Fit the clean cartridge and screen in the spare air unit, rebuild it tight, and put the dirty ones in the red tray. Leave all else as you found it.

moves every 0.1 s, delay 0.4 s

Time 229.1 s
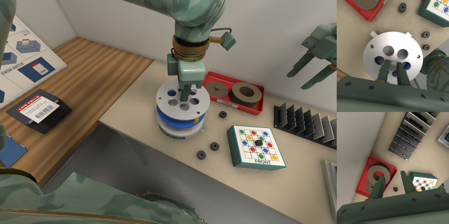C556 R594565321500600500526500403042e617512252 L509570312500600500506500400021e438503318 E517556

L499505500
L500505499
L500504499
L500502500
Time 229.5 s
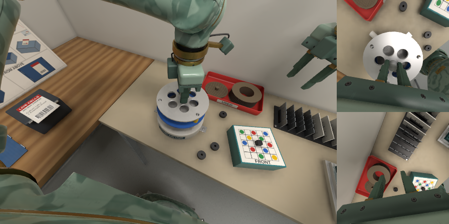C556 R594565321500600500526500403042e617512252 L509572312500600500506500400021e438504319 E517556

hold
hold
L500499500500500500500
hold
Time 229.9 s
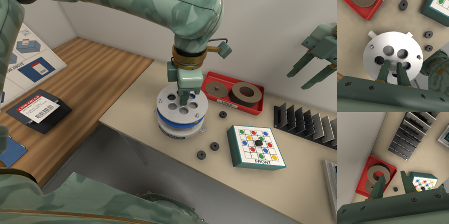C556 R594565321500600500526500403042e617512252 L509574312500600500506500400021e439506319 E517556

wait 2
L500500499500500500516
hold
R499500499500500500495 L500499499
R491502494500496500500 L499489500
R479505486500491500500 L498476501
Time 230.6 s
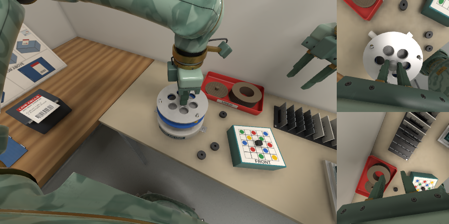C556 R594565321500600500526500403042e617512252 L509574312500600500506500400021e439506319 E517556

R468507479500487500500 L492472509
R460509475500484500500 L485478520
R456511473500482500500 L477488533
R456511472499481500500 L472496541
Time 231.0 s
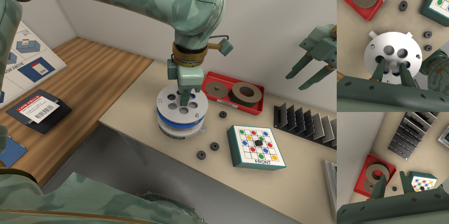C556 R592565320500600500530500405037e617512252 L509571312500600500506500400037e438505319 E517556

R456510473500481500500 L470499544
R456511472500482500500 L469500545
R457511472499482500500 L469500544
R457510473499482500500 L470500544
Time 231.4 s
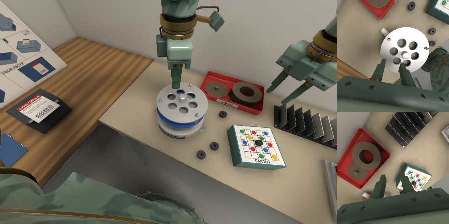C556 R575570309501600500552500415037e619513251 L502564323500600500506499400037e432502317 E517556

R455510473500481501500 L469500546
R456511472500481501500 L469500545
R456511472499482501500 L469500545
R456511473499482500500 L470500544
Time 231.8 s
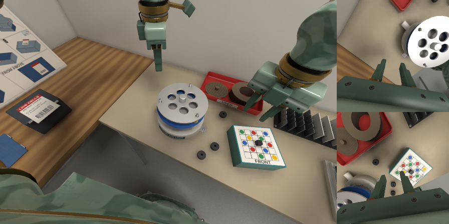C556 R557574298501600500573499432037e616514255 L489564342500600499506499400037e422508318 E517556

R459517475500483500500 L470500545
R465526479500486501500e471511525 L471500544
R477530485499490501500 L475500538
R489529492 L480500530
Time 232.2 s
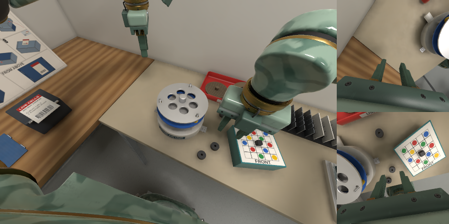C556 R538579286501600500589500454037e608516265 L476564361500600499506499400037e418513319 E517556

R496519497 L489499518
R499508499 L497499507
hold
hold
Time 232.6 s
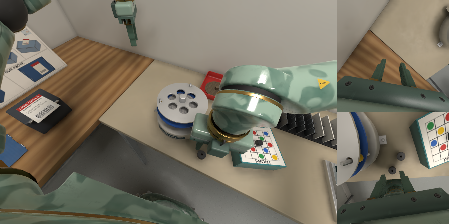C556 R526590278501600500596499471037e597519275 L464565379500600499506499400037e422517321 E517556

R500499500
hold
hold
R500499501
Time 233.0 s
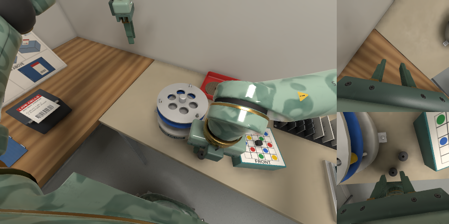C556 R525593278500600500596500471037e596523277 L462565382500600499506499400037e424518322 E517556

hold
R500500500
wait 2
R500509499501499500500
R500519499
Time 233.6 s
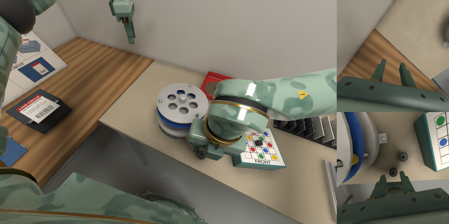C556 R525593279500600500596500471037e596523277 L463565382500600500506500400037e424518322 E517556

R500521499
R500516499
R500508499 L499499499
hold
hold
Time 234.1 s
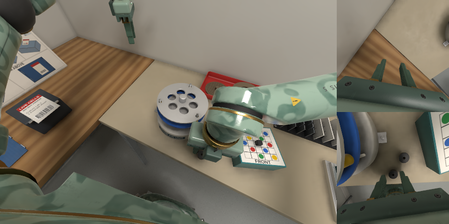C556 R525597279500600500596500472037e595525277 L463565382500600500506500400037e424518322 E517556

R500499500500499500473
hold
hold
R500500499
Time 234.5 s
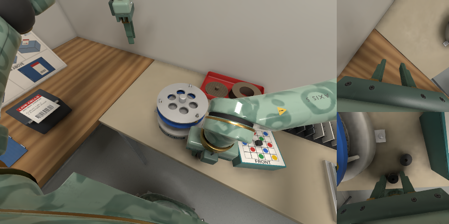C556 R525602278500600500596500472037e595528278 L462565382500600500506500400037e424518322 E517556

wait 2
R500483499500499500500
R498465500500495500500
R494453504500482500500
R490450509500468500500
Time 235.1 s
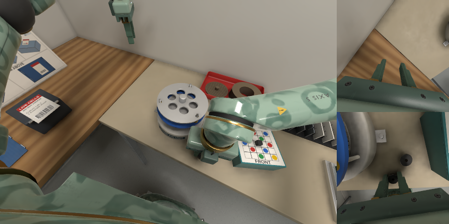C556 R525602279500600500596500473023e595528278 L462565382500600500506500400037e424518322 E517556

R486455513500455499500
R484465515500447500500
R483473516500444500500
R483480516500444500500
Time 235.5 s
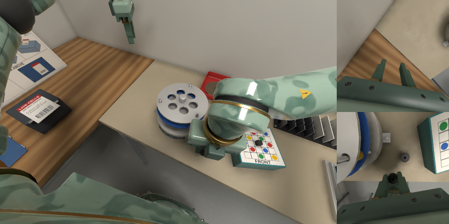C556 R524590279500600501599500484023e595520277 L462565382500600500506500400037e424518322 E517556

R483484516500443500500
R483487516500443500500
R483489516501443501500
R483491516501443501500
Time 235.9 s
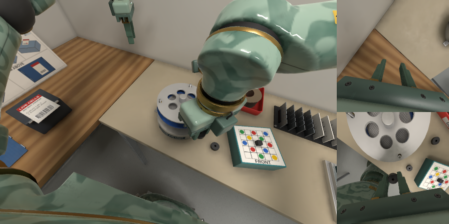C556 R518574286500600500584500553023e589507276 L462565382500600500506500400037e424518322 E517556

R483492516501443500500
R484492516501444500500
R484492516500444500500
R484492516500443500500
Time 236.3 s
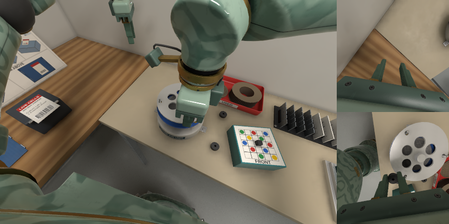C556 R511568293501600500517500599023e581503277 L462565382500600500506500400037e424518321 E517556

R483492516501444500500
R483492516501443500500
R484493515501444500500
R485495514500447500500
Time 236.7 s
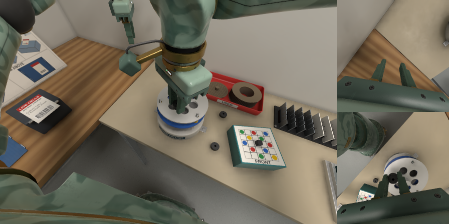C556 R504565300500600500438500579023e572500279 L462565382500600500506500400037e424518322 E517556

R488501511500459500500
R492507508501472500500
R496507504501486501500
hold
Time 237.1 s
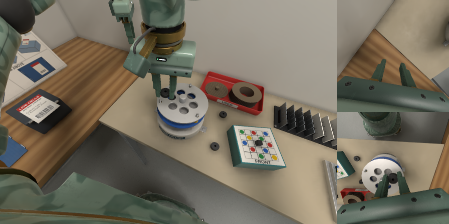C556 R498562307501600500402500518023e563499280 L462565382500600500506500400037e424518322 E517556

R500500499500499500500
R500499499
hold
R500501499
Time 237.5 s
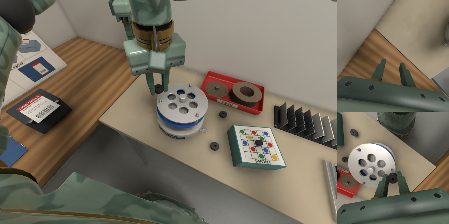C556 R493563311501600501406501465023e559501281 L462565382500600500506500400037e424518321 E517556

R501509499500497500500
R502518500500495500500
R502518500500496500500
R501513500
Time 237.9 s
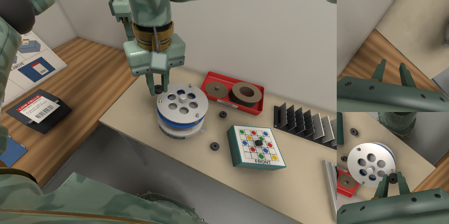C556 R493563311500600500407500463023e559501281 L462565382500600500506500400037e424518322 E517556

R500510499
R500509499
hold
hold
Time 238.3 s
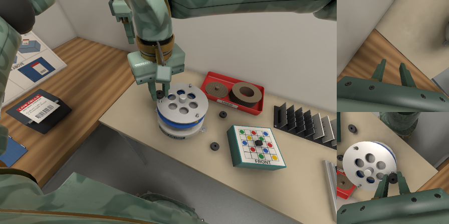C556 R494569311500600500409500459023e559504282 L462565382500600500506500400037e424518321 E517556

R500499500
hold
R500499500500504501500
R500500500500524501500
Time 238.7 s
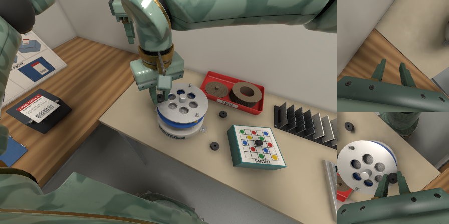C556 R494573311500600500409500458023e559506283 L462565382500600500506500400037e424518322 E517556

R500501500499546500500
R499501500499558500500
R500501500499560500500
R500501500499561500500
R500501500500560500500
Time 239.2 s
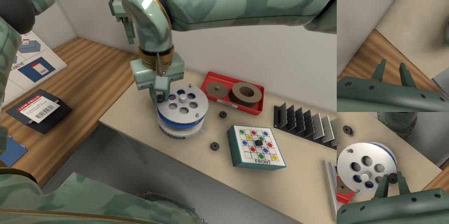C556 R494573311500600500407500464023e560506284 L462565382500600500506500400037e424518322 E517556

R501501500500561500500
R501501500499560500500
R501501500499560500500
R502501500499561500500
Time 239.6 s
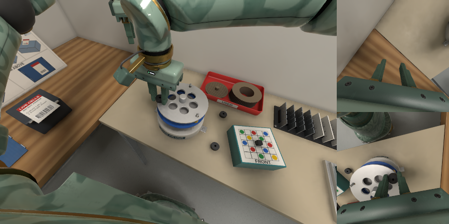C556 R493573311500600500415500553023e559507284 L462565382500600500506500400037e424518322 E517556

R502501500499561500500
R502501499499561500500e503506502
R502501499499560500500
R502501499498560500500
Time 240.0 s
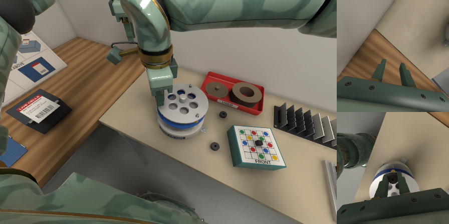C556 R493573312500600500476500597023e559508284 L462565382500600500506500400037e424518322 E517556

R502501498498560500500
R502501498498561500500
R502501498498560500500
R502501497498560500500e502509503
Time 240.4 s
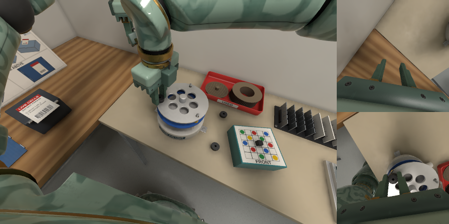C556 R493573312500600501568500573023e560509284 L462564382500600500506500400037e424518321 E517556

R502501497498560501500
R501501497498560501500
R501501497498560501500
R501501497499560500500
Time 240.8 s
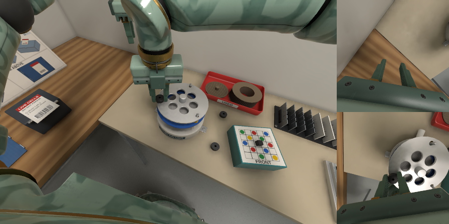C556 R493573312500600501600500495023e560510285 L462564382500600500506500400037e424518321 E517556

R501501497499560500500
R500501497499561500500
R500501498499560500500
R500501498499552500514e500512503
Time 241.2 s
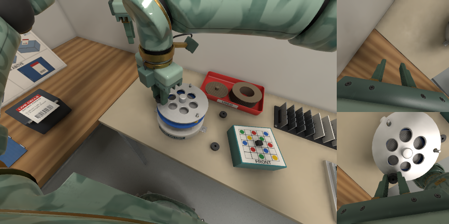C556 R494573312500600501568500427023e561513286 L462564382500600500506500400037e424518321 E517556

R499501499499512500500
R499501500499468501500
R499500499500445501500
R500499499501441500500
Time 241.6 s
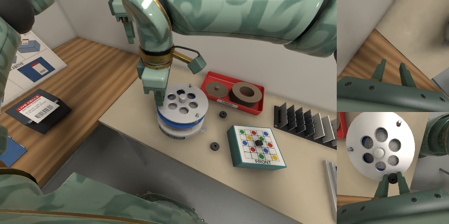C556 R494573311500600501477501403023e562516286 L462564382500600500506500400037e424518321 E517556

R500499499501440500500
R500499499500440500500
R499499499500440500500
R500499499501441500500
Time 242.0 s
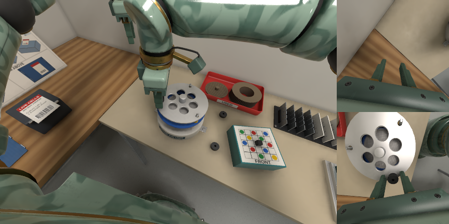C556 R494574312500600500500500400037e562517287 L462565382500600500506500400037e424518321 E517556

R500499500501440501500
R500499500501440501500
R500500499501441500500
R500499499501441500500
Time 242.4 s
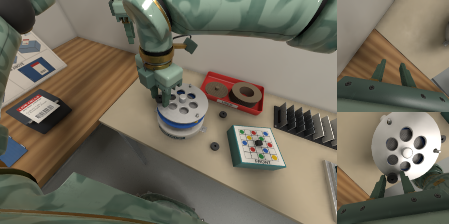C556 R494574311500600500577500436037e561513286 L462565382500600500506500400037e424518322 E517556

R500499499500441500500
R500499499500440500500
R499500500501441500500
R500499500501441501500
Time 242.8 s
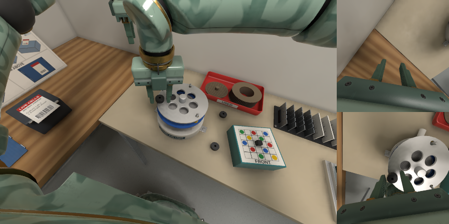C556 R494574312500600500598500519037e561511285 L462565382500600500506500400037e424518321 E517556

R500499499500441501500
R500499499500440500500
R500499499501440500500
R500499499501440500500
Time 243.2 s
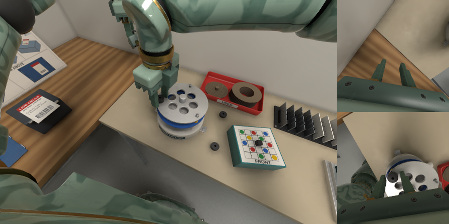C556 R494574312500600500548500587037e560509284 L462565382500600500506500400037e424518322 E517556

R500500500501441500500
R500500500500440500500
R500499499500440500500
R500499499501440500500
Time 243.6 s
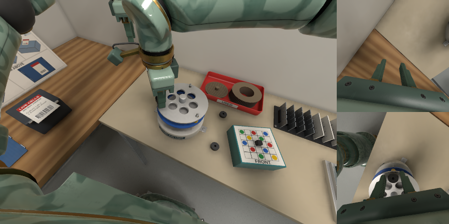C556 R494574311500600500474500597037e560508284 L462565382500600500506500400037e424518321 E517556

R500499499501441501500
R500499499500449500472
R500499500500489500500
R500500500500533500500
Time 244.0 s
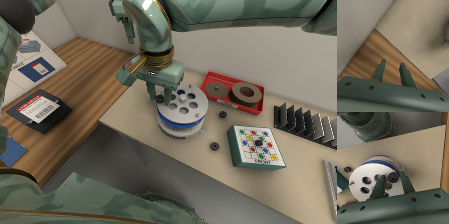C556 R494574312500600500409500542037e559507284 L462565382500600500506500400037e424518322 E517556

R500500500499556500500
R501500500499560500500
R501500500499560499500
R501500500499559499500
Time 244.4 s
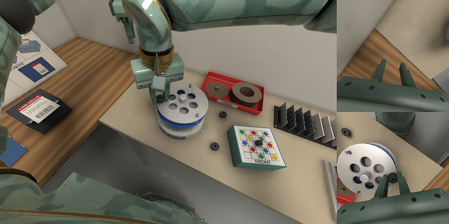C556 R494574311500600500405500469024e559506283 L462565382500600500506500400037e424518321 E517556

R501500500499560499500e501506502
R501500499499560499500
R502500499499560500500
R502500499499559500500
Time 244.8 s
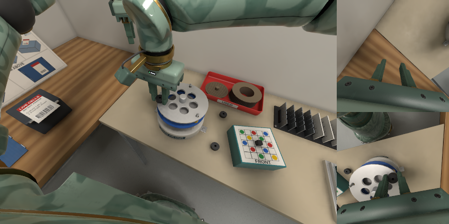C556 R493574312499600500410499544024e559507284 L462565382500600500506500400037e424518322 E517556

R502500499499559499500
R502500499499559499500
R502500498499559500500
R502500498499560500500
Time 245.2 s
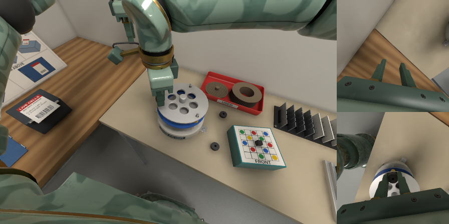C556 R493574312499600500488500599024e560509284 L462565382500600500506500400037e424518322 E517556

R501500498498561500500
R501500498498559500500
R501500498499560500500
R501500498499559500500
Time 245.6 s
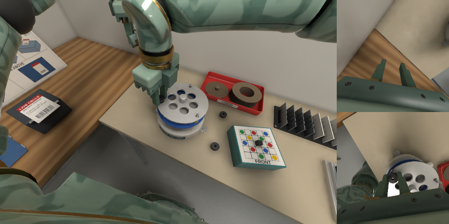C556 R493574312500600501568499574024e560510285 L462565382500600500506500400037e424518321 E517556

R501500498499559500500
R501500498499560500500e501509503
R501500498499559500500
R501500498499560500500
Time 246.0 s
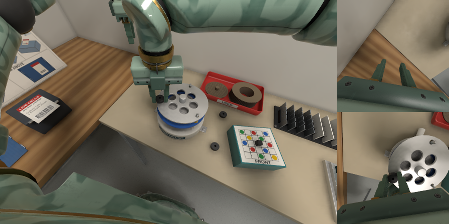C556 R493574312500600500600500505024e560511285 L462565382500600500506500400037e424518321 E517556

R500500498498559500500
R500500498498559500500
R500500499499559500500
R500500499499556500500
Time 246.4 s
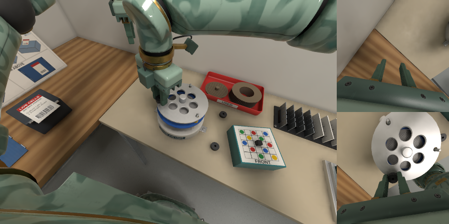C556 R494574312500600501559501419024e561514286 L462565382500600500506500400037e424518321 E517556

R500500499499535500500
hold
R500500499499502500500
hold
